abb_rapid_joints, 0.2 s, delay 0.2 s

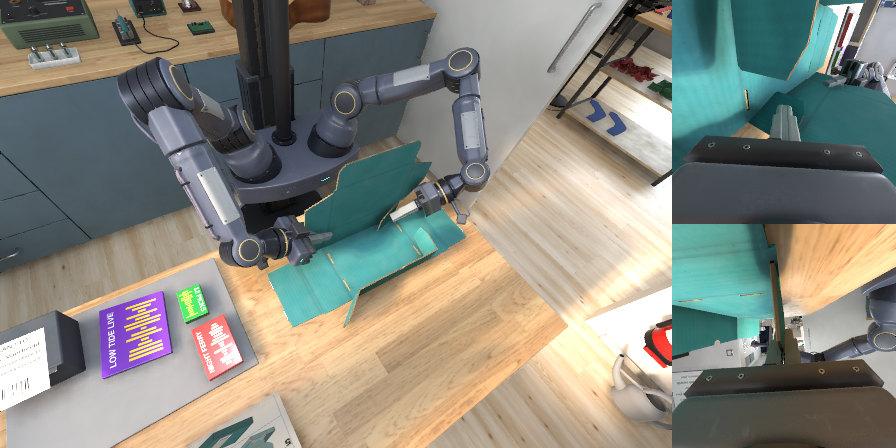R joints 15 32 3 100 47 69 52, 458 -108 66, -2 91 -41, -100 -1 1, 3. L joints 35 48 45 86 7 67 -5, 484 97 51, -19 -84 -51, 1 -52 85, 0. Torso joints 387. Base. Camera 795 -349 714, -45 36 -82, 50 86 10
T_ROB_R: MoveAbsJ [14.6,32.4,2.6,100.1,46.7,69.3,51.5], vmax, fine, tool0;
T_ROB_R: g_MoveTo 2.7;
T_ROB_L: MoveAbsJ [35.2,48.2,44.5,86.4,7.1,67.2,-5.2], vmax, fine, tool0;
T_ROB_L: g_MoveTo 0.0;
Set_torso [387.5];
Set_base [0.0,0.0,0.0];

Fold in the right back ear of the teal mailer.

T_ROB_R: MoveAbsJ [14.6,32.9,2.4,100.2,46.2,68.8,51.1], vmax, fine, tool0;
T_ROB_R: g_MoveTo 0.3;
T_ROB_L: MoveAbsJ [33.8,47.9,43.8,86.0,6.8,68.9,-2.8], vmax, fine, tool0;
Set_base [0.0,-0.1,0.0];
